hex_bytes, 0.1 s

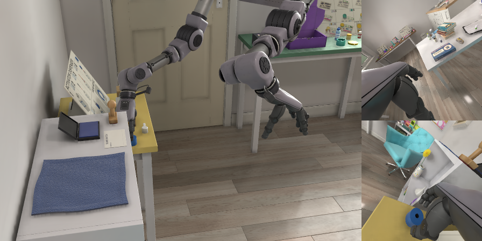R -208 858 1455, 0 100 0, -8 0 -100, 55, tips 15 12 124, 24 81 125, 5 82 125, -11 40 66, -27 38 60. L 283 599 1013, -1 100 -2, -97 -2 -26, 96, tips 15 12 123, 26 -105 124, 5 -106 125, -16 -106 122, -40 -102 103. Base. Camera 1649, -1 48 88, 100 1 0

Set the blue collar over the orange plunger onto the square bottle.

8018008218008008006D3800800800800800800800800800800800800800800800800800800800800800000800800800800800800800800800800800800800800800800800800
